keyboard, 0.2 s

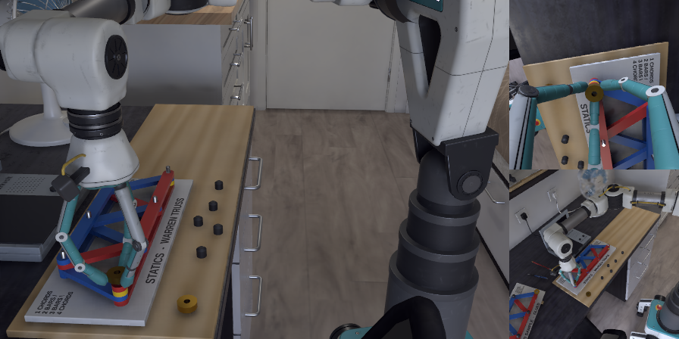R -181 441 586, 0 100 0, -74 0 68, 22, tips 0 -17 199, 16 8 199, -15 9 200. Base. Camera 513, 0 44 90, 100 0 0

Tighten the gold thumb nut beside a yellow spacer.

> e24 x15 thumb 0 2 0 index -3 -1 -1 middle 2 -2 -1
